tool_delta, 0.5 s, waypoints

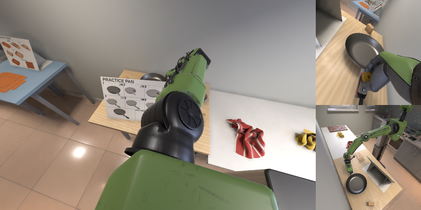R 106 629 664, 7 100 -4, -89 9 45, 25, tips 15 26 124, 24 66 126, 6 65 124, -10 42 57. Base. Head -74 56. Camera 700, 0 83 56, 100 0 0

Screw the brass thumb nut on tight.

R497499501486547570485t501512497i498495498m501496498r500500499 B500500500
